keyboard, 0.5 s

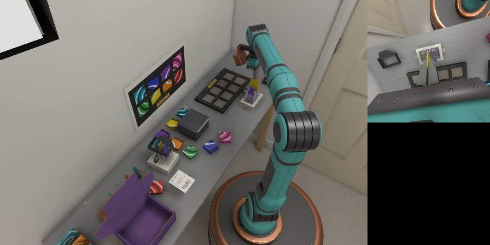R 313 897 1029, 12 99 -8, -59 0 -81, 2. Base. Camera 1073, -4 77 64, 100 5 0

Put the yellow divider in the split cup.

> f55 x2
